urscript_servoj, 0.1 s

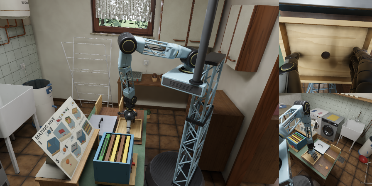R joints -50 73 -9 118 -38 -14 144, 400 287 59, 0 0 -100, 50 -86 0, 152, tips 0 -96 174, 30 94 176, 0 94 176, -30 94 176. Torso joints 830. Camera -323 1296 1012, 48 -76 -45, -83 -56 6
servoj([-0.8694, 1.2825, -0.1571, 2.0595, -0.6561, -0.2435, 2.5071])
rq_move(0)
set_thumb([0.000, -0.096, 0.174])
set_index([0.030, 0.094, 0.176])
set_middle([0.000, 0.094, 0.176])
set_ring([-0.030, 0.094, 0.176])
set_torso([0.830])

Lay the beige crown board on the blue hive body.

servoj([-0.8688, 1.2905, -0.1582, 2.0529, -0.6537, -0.2453, 2.5050])
set_thumb([0.000, -0.099, 0.172])
set_index([0.030, 0.096, 0.174])
set_middle([0.000, 0.096, 0.174])
set_ring([-0.030, 0.096, 0.174])
